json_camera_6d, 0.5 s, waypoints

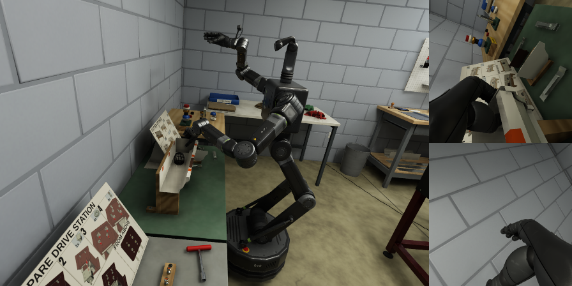R -40 -661 1486, -96 17 -23, -28 -70 66, 96, tips 15 -12 123, 21 106 124, 4 106 125, -13 107 122, -28 104 102. L -163 9 1386, -57 71 41, -3 48 -88, 0, tips 15 -41 124, 24 -52 125, 6 -53 125, -10 -43 56, -22 -42 51. Base. Camera 772, 9 -91 -40
{"right": {"position": [-0.040, -0.661, 1.486], "rotation": [0.047, -0.692, -0.720, -0.282, -0.701, 0.656], "gripper": 0.096, "thumb": [0.015, -0.012, 0.123], "index": [0.021, 0.106, 0.124], "middle": [0.004, 0.106, 0.125], "ring": [-0.013, 0.107, 0.122], "little": [-0.028, 0.104, 0.102]}, "left": {"position": [-0.163, 0.009, 1.386], "rotation": [0.821, 0.515, 0.247, -0.035, 0.477, -0.878], "gripper": 0.000, "thumb": [0.015, -0.041, 0.124], "index": [0.024, -0.052, 0.125], "middle": [0.006, -0.053, 0.125], "ring": [-0.010, -0.043, 0.056], "little": [-0.022, -0.042, 0.051]}, "base": [0.000, 0.000, 0.000]}

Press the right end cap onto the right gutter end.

{"right": {"position": [-0.041, -0.662, 1.487], "rotation": [0.046, -0.692, -0.720, -0.282, -0.701, 0.655], "gripper": 0.096, "thumb": [0.015, -0.012, 0.123], "index": [0.021, 0.106, 0.124], "middle": [0.004, 0.106, 0.125], "ring": [-0.013, 0.107, 0.122], "little": [-0.028, 0.104, 0.102]}, "left": {"position": [-0.164, 0.011, 1.372], "rotation": [0.821, 0.520, 0.235, -0.050, 0.475, -0.878], "gripper": 0.000, "thumb": [0.018, -0.057, 0.118], "index": [0.022, -0.045, 0.122], "middle": [0.005, -0.045, 0.120], "ring": [-0.010, -0.044, 0.055], "little": [-0.021, -0.042, 0.050]}, "base": [0.000, 0.000, -0.001]}
